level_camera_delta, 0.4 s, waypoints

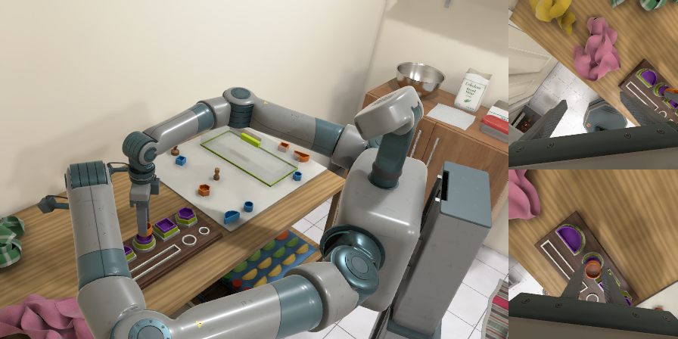R -212 924 988, 0 100 0, -6 0 100, 38. L -240 798 678, 1 100 0, -13 0 99, 128. Base. Camera 1023, 6 58 81, 99 -11 0

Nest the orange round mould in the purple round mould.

R498505497500500501490 L500500501 B500500500
